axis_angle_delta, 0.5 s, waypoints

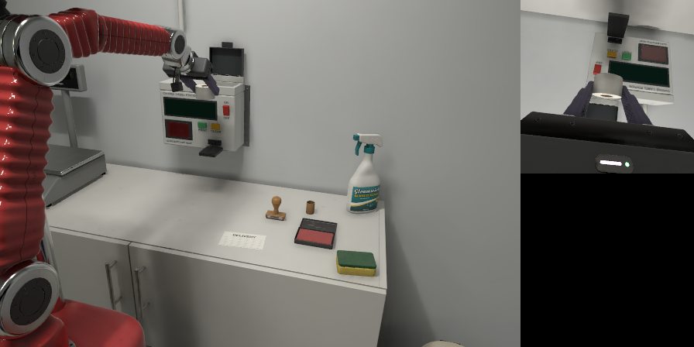R 74 751 381, 2 82 -57, -100 3 1, 59. Camera 567 -402 615, -24 89 -38, 96 27 2

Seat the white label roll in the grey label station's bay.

position: 0.0 8.1 5.1; rotation: 0.33 -0.13 0.93 1.7; gripper: 4.6
